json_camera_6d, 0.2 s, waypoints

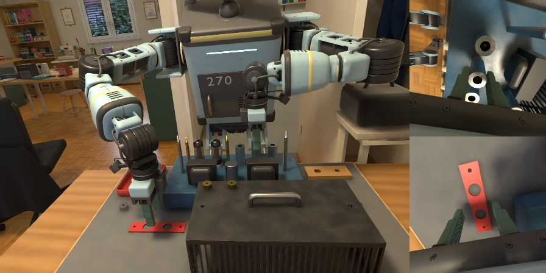R -132 200 681, 9 91 41, 11 -42 90, 50. L 160 22 808, 10 91 41, -12 42 -90, 28. Base. Camera 691, -9 -91 -41
{"right": {"position": [-0.132, 0.200, 0.681], "rotation": [-0.990, 0.036, 0.136, 0.109, -0.416, 0.903], "gripper": 0.050}, "left": {"position": [0.160, 0.022, 0.808], "rotation": [0.988, -0.040, -0.150, -0.119, 0.419, -0.900], "gripper": 0.028}, "base": [0.000, 0.000, 0.000]}

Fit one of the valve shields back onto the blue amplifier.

{"right": {"position": [-0.132, 0.200, 0.681], "rotation": [-0.990, 0.036, 0.136, 0.109, -0.416, 0.903], "gripper": 0.050}, "left": {"position": [0.161, 0.033, 0.813], "rotation": [0.988, -0.041, -0.148, -0.118, 0.416, -0.902], "gripper": 0.000}, "base": [0.000, 0.000, 0.000]}
